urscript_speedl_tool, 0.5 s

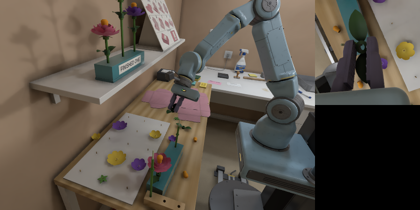R 72 318 548, -39 74 -55, -83 -2 56, 15. Base. Camera 535, 3 50 87, 100 -6 0

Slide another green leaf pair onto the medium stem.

speedl(in_tool([0.010, -0.064, 0.014, 0.20, 0.05, -0.21]), a=5)
rq_move(204)
set_base([0.000, 0.000, 0.000])
